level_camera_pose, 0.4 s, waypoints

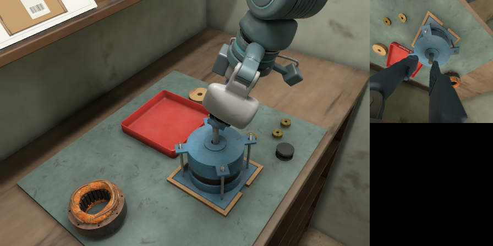R 38 371 421, -31 94 12, -35 1 -94, 31. Camera 545, -4 66 75, 100 6 0
R509593355469594512465501406031

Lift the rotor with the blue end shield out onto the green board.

R508593354468594513463500407031
